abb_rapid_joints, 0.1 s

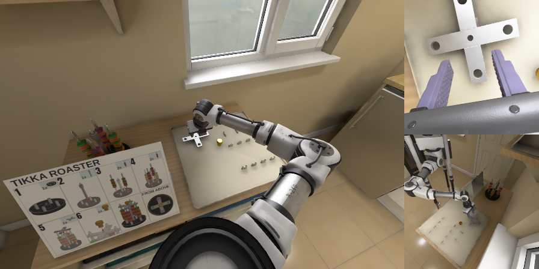R joints 47 86 -95 110 71 -69 -141, 778 109 85, 33 18 -93, 46 -89 -1, 49. Torso joints 664. Base. Head 8 47. Camera 249 11 655, 67 10 -73, 14 -99 0
MoveAbsJ [46.7,86.1,-95.1,109.9,71.0,-68.6,-140.8], vmax, fine, tool0;
g_MoveTo 49.0;
Set_torso [663.9];
Set_base [0.0,0.0,0.0];
Set_head [8.1,47.1];

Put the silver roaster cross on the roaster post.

MoveAbsJ [46.7,85.1,-96.1,109.7,69.7,-68.0,-140.6], vmax, fine, tool0;
Set_base [-0.1,0.2,0.0];
